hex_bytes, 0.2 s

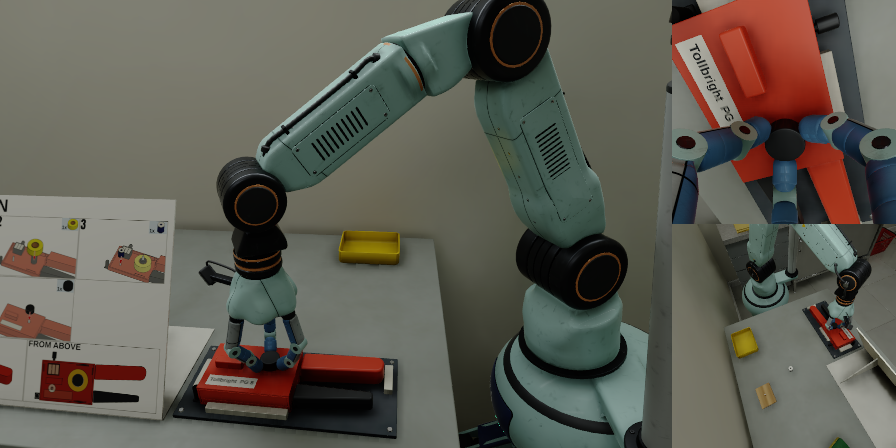R -107 451 491, -1 100 0, 83 0 56, 24, tips 0 -19 146, 18 10 146, -17 11 145. Camera 508, -1 44 90, 100 3 0

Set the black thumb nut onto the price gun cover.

8048027FE8027FC5E5C9C8007CD8068258218037E380E802
